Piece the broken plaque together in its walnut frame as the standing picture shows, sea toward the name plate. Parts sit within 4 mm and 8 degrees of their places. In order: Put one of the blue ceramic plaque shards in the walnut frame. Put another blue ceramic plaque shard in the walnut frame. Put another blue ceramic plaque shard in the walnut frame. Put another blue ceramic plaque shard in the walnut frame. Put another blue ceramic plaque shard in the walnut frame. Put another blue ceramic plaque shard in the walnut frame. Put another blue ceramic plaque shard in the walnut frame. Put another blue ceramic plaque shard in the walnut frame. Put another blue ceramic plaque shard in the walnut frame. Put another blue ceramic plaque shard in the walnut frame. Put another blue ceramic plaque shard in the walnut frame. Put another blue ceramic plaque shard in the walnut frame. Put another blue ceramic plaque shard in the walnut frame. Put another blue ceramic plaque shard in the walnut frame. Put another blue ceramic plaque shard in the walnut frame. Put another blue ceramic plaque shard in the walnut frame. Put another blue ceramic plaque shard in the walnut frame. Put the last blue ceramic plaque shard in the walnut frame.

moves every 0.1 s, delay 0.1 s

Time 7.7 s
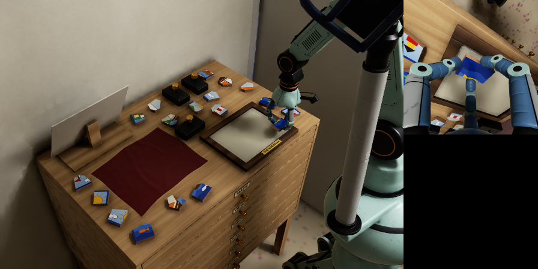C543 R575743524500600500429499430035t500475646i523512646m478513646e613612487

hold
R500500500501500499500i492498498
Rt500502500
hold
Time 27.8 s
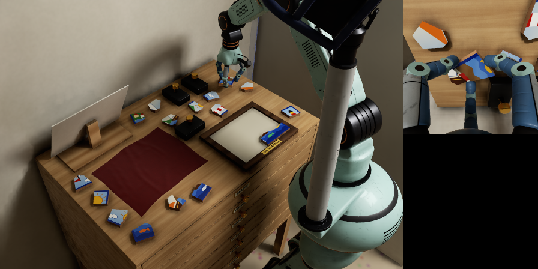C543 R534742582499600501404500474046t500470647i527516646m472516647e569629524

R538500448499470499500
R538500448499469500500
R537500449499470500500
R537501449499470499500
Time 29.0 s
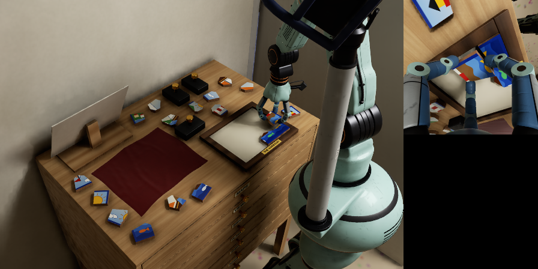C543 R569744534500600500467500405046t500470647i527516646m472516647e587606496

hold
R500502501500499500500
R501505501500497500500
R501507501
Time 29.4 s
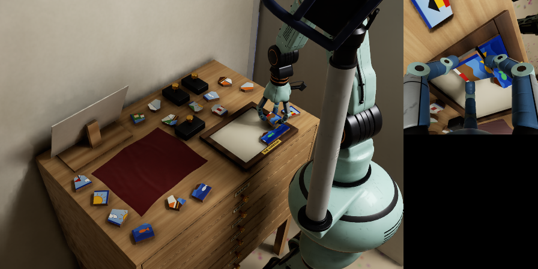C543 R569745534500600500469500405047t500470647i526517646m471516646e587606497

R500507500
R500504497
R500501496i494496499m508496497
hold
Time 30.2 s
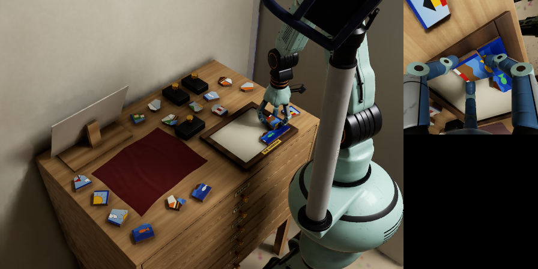C543 R569747533500600500470500405048t500469647i527516647m471516646e586607499

Rt500496500i503503499m496502500
Rt500496500i502502500m497501500
R500501500t500497500i502501500m500501500
Ri501500501m501500500
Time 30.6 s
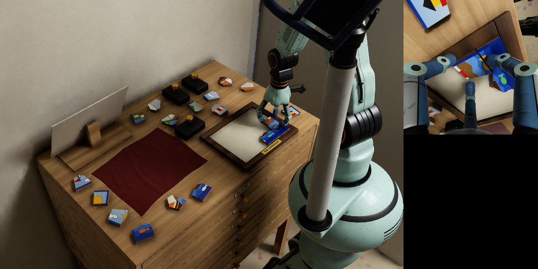C543 R569747533500600500470500405055t500465647i530519646m468518646e586607499

R500500500
Ri501499500
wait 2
R500498500t500503499i497498499m503499499
R500496499t500506498i493496498m507496498
R496493496t500502500i498499500m502499500
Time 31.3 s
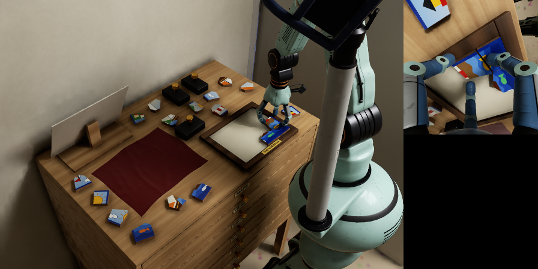C543 R569747533500600500470500405055t500465647i530517646m469518646e586607499

R491491491t500498501i502501501m499501501
R483492482t500497501
R476495474
R470497468500499500500
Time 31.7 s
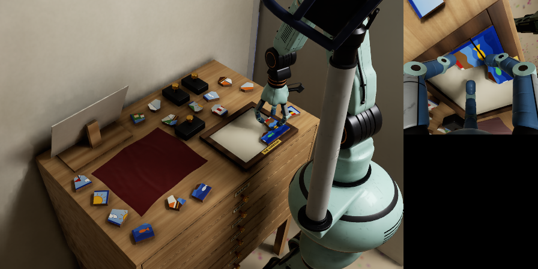C543 R565744529500600500470500405052t500466647i529517646m471517646e586605494

R467499465
R465500464
R465500463499499500500
R464500462
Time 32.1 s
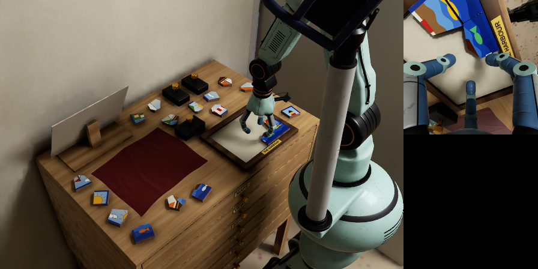C543 R551743514500600501471501404053t500465647i530517646m470517647e582604487

R464500463499499501500
R465501463
R465501463499499501500
R464500462
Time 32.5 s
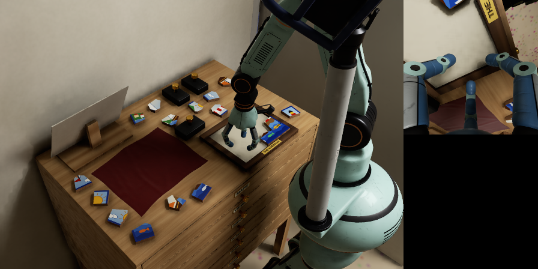C543 R536743498500600501472501404053t500465647i530517646m470517647e575605482

R464500463
R465500463499499500500
R464500463
R464501463499499501500
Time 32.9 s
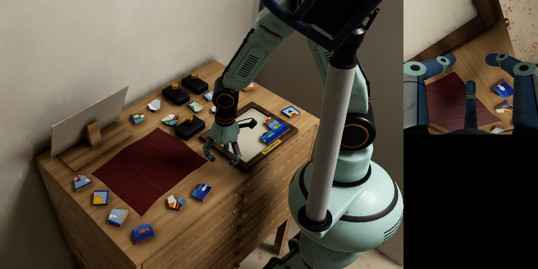C543 R521743481501600500473501404053t500465647i530517646m470517647e567607476

R465501463
R465500463
R464501463500499500500
R465502463
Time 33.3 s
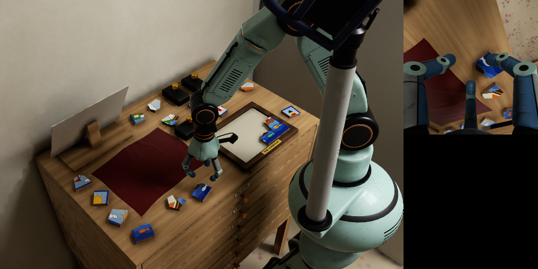C543 R505743465500600500474500403053t500465647i530517646m470517647e558612469

R466503464499499501500
R470505468
R476506475
R484505484
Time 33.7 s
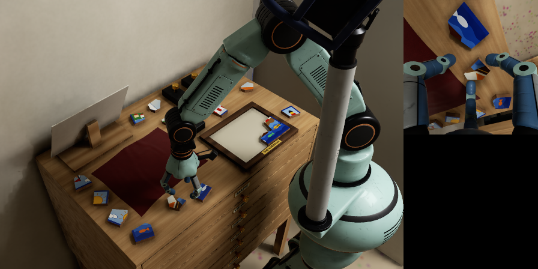C543 R490744450500600500475500403053t500465647i530517646m470517647e548618462

R492504492
R497502497
hold
hold
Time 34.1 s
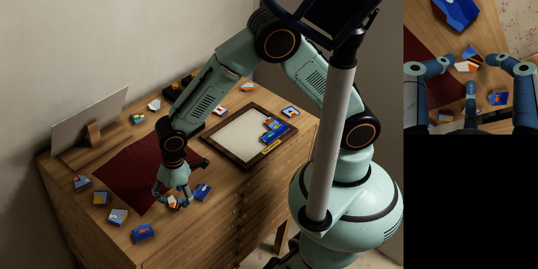C543 R486746445500600500475500403053t500465647i530517646m470517647e545621459

R500505500
R501510500
R501512501
R500511500
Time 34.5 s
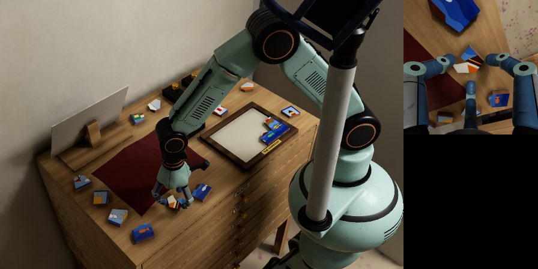C543 R486748445500600500475500403053t500465647i530517646m470517647e544622459

R500508500
R500506500
hold
hold
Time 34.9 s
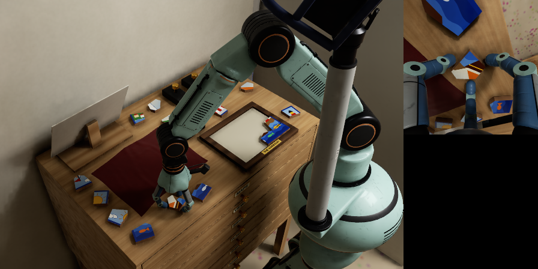C543 R486752445500600500475500403053t500465647i530517646m470517647e541624459

Rt500506500i495497500m505497500
Rt500512500i490494500m510494500
Rt500512500i490494500m510494500
Rt500512500i490494500
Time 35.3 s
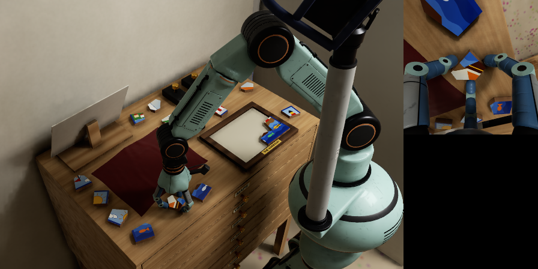C543 R486752445500600500475500403043t500471647i526515647m474515647e541624459

Rt500502498i497499498m504497498
Rt500505497i493496496m508495496
hold
hold
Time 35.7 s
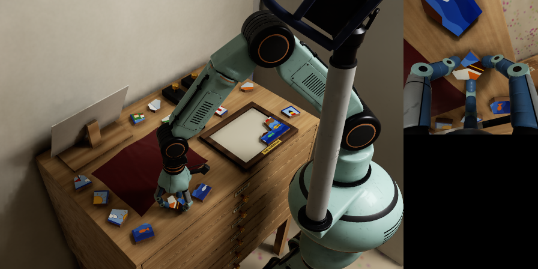C543 R486752445500600500475500403039t500473647i524514647m476514647e541624459

Ri493497498
hold
hold
R500495500
R501489501
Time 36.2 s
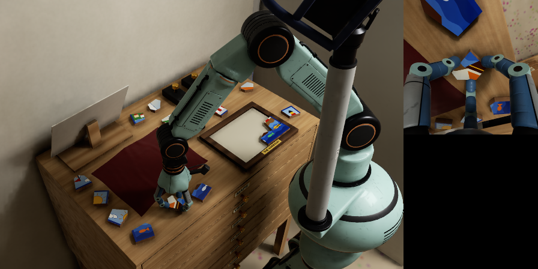C543 R486752445500600500475500403039t500473647i524513647m476514647e541624459

R504484505500501500500
R509481510500502499500
R518482520500505499500
R527487529500507500500
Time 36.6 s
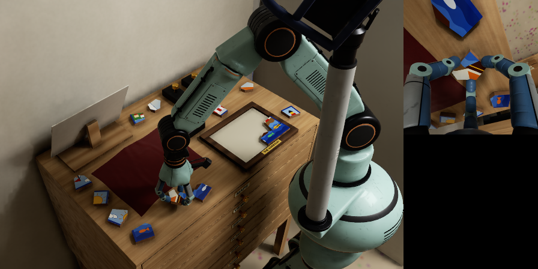C543 R488746447500600500474500403039t500473647i524513647m476514647e546620460

R534493536500508500500
R536498540501509500500
R537499541501510499500
R538499541500510499500
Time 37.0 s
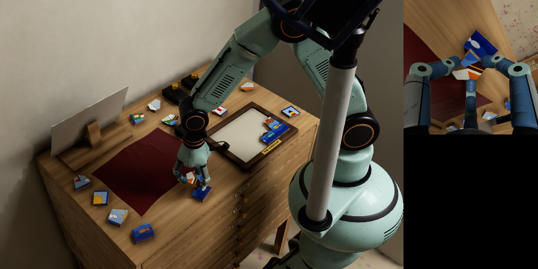C543 R501742462499600500462499407039t500473647i524513647m476514647e556613468

R538500542500509499500
R538500542501509499500
R538500541501510500500
R537500540501510500500
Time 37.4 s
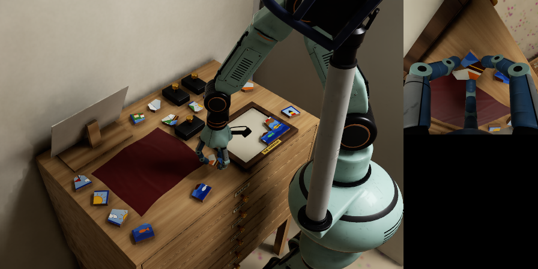C543 R518742480500600499449499414039t500473647i524513647m476514647e566608476

R537499541501509499500
R537499541501509499500
R538500542500510499500
R537500541500510499500
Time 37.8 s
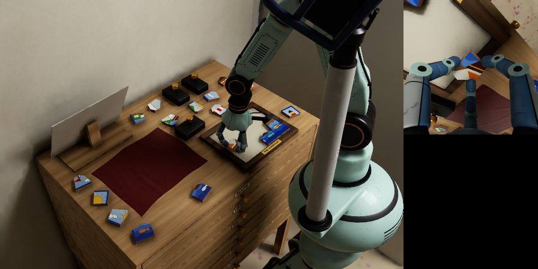C543 R535742498499600500437499422039t500473647i524513647m476514647e576605482

R537501541501509499500
R536503540501509499500
R532504536501508499500
R526505530501507499500
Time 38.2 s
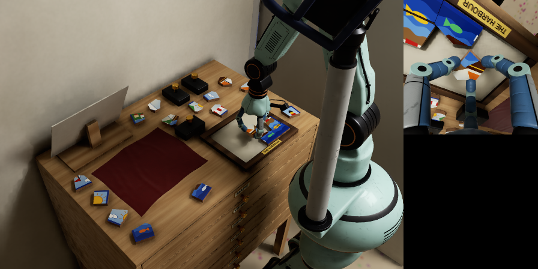C543 R551743516500600499427499432039t500473647i524513647m476514647e582604488

R516504519
R508503510501502499500
R503502505
hold
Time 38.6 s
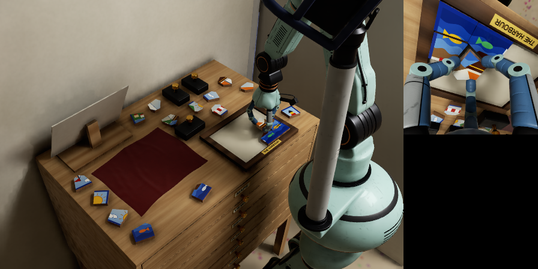C543 R559745525500600499422500437039t500473647i524513647m476514647e584605493

hold
hold
R499501500
R499504500
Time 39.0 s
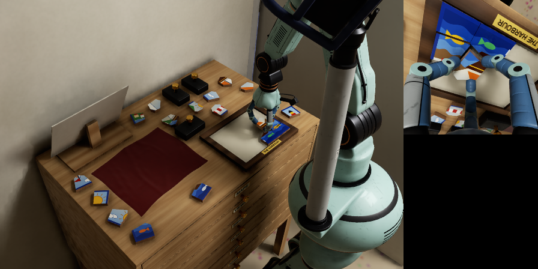C543 R560745525500600500422500437039t500473647i524513647m476514647e583605493

R499506500
R500507500
R503505499i493498497m507495497
R505501498
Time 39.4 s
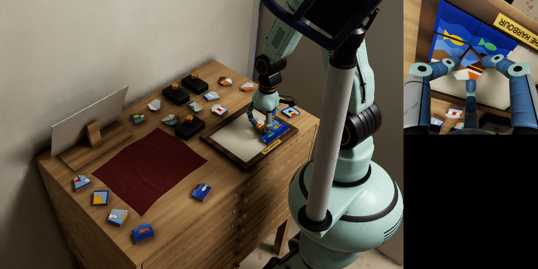C543 R559747525501600500422500437039t500473647i524513647m476514647e582607495

hold
R501500500t500504499i495498499m505496498
Rt500501500i499499500m502499500
Rt500499500i501500500m499501500
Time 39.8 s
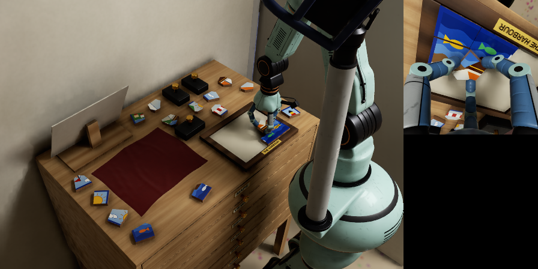C543 R561748525500600500422500437039t500473647i523514646m475514647e582606495

Rt500497500i503501500m498502500
Rt500495500i504502500m497502500
Ri503502500
R499500500
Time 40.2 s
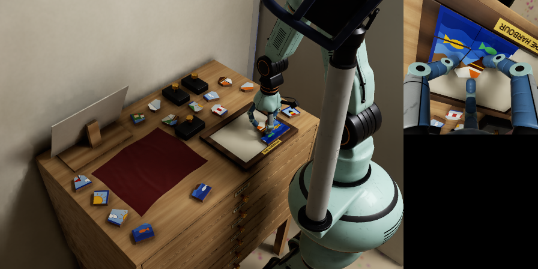C543 R560748525500600500422500437045t500470647i526515646m473516647e582606495

hold
Rm500500499
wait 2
R500498500t500494499i505503500m495503500
R500496500
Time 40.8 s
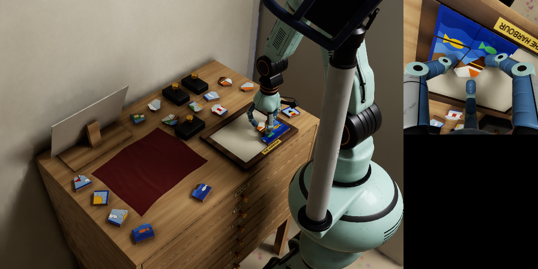C543 R560748525501600500422500437049t500468647i528516647m472516646e582607495

R496493503500501501500t500495500
R491492507500503501500m498501500
R482493513500506500500
R474495519500508499500
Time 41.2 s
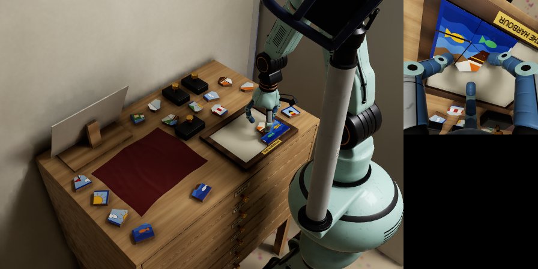C543 R558745526500600500421500439060t500462647i533519647m468519646e583606494

R468497524500510500500
R465499526500511500500
R463500527500512500500
R463501527501512500500
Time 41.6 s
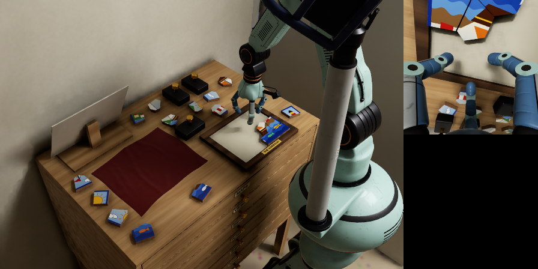C543 R545743536500600500413500451060t500462647i533519647m467519646e577609499

R463502527501512501500
R464503526500511501500
R470505522500510501500
R475506518501508500500
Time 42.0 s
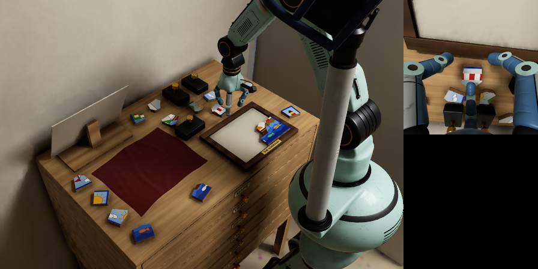C543 R529744548500600500405500467060t500462647i533519647m467519646e568617506

R484505512501505500500
R492504506500503501500
R497502502
hold
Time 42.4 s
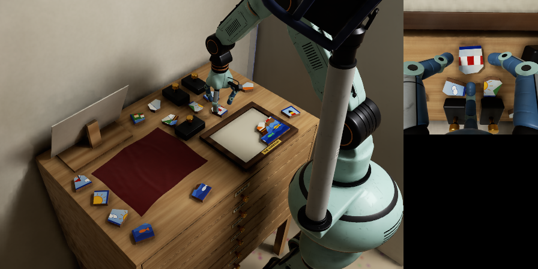C543 R521746554500600500403500476060t500462647i533519647m467519646e563622510

R500500500
hold
hold
R500504500
R500509500
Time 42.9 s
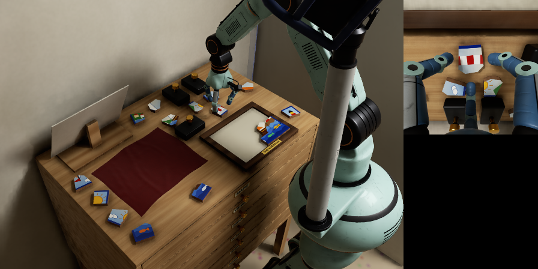C543 R521746554500600500403500476060t500462647i533519647m467519646e563622510

R500511500
R500511500
R500509500
R500506500
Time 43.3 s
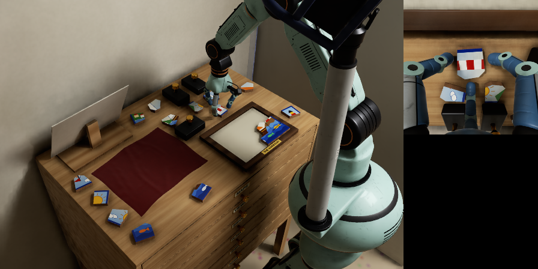C543 R521751554500600500403500476060t500462647i533519647m467519646e562624512

R500503500
hold
hold
Rt500506500i495497500m505497500
Rt500513500i490494500m510494500
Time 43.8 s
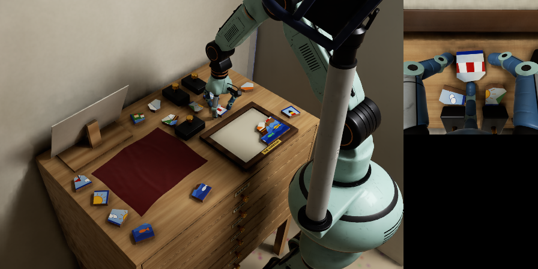C543 R521752554500600500403500476060t500462647i533519647m467519646e561625512

Rt500513500i490494500m510494500
Rt500513500i490494500m510494500
Rt500503498i496497498m503498498
Rt500506496i492495496m507495496
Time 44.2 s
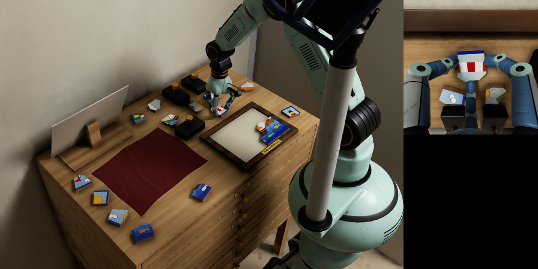C543 R521752554500600500403500476046t500470648i527516648m473516648e561625512

hold
Ri493495497
Rt500506498m507497498
hold
hold
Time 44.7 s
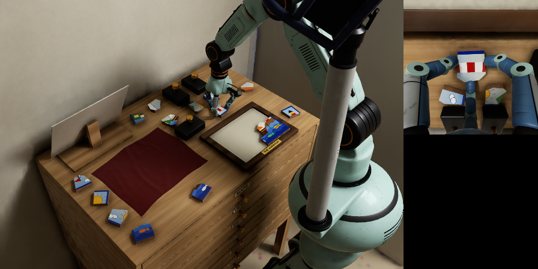C543 R521752554500600500403500476046t500470646i527516647m473515646e561625512

R500495500
R501489500500499500500
R504484499500495500500
R509481497500490500500
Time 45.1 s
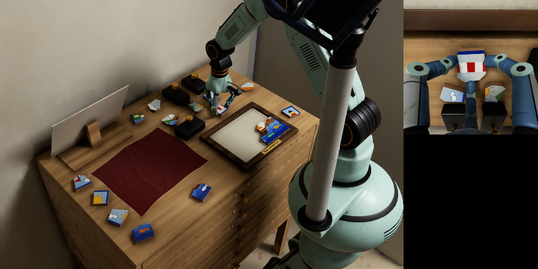C543 R521750554500600500403500476046t500470646i527516647m473516646e562624511

R517482493500480500500
R524487490500471500500
R530493488500464500500
R534497487500461500500
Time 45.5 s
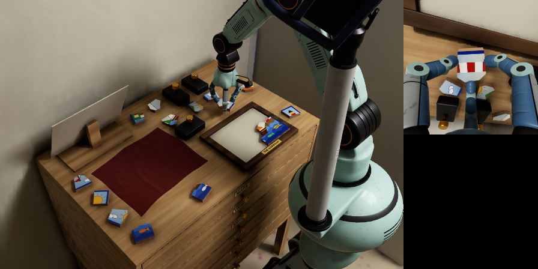C543 R528743551500600500414500449046t500470646i527516647m474516646e568617507

R535499487499459499500
R535500487499458499500
R535501487500459500500
R534502487500459500500
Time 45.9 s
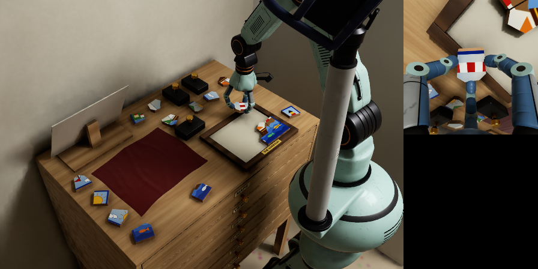C543 R543742545500600500458500409046t500470646i527516647m474516646e576612503

R529504488500464500500
R524505491500471500500
R515504494500482499500
R508503497500490499500
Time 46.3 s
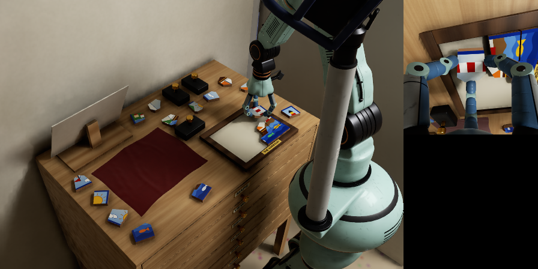C543 R556744540499600500511500401046t500470646i527516647m474516646e582609500

hold
R501500500
hold
hold
R500502500
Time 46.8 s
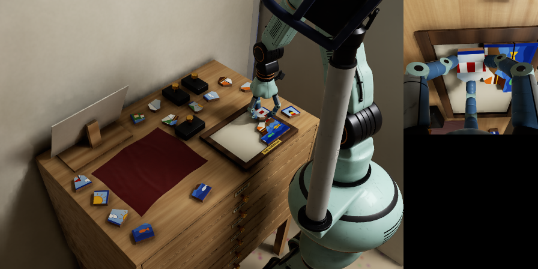C543 R559745540500600500520500402046t500470646i527516647m474516646e582608500

R500505500
R500507500500501500500
R500506500
R501504499
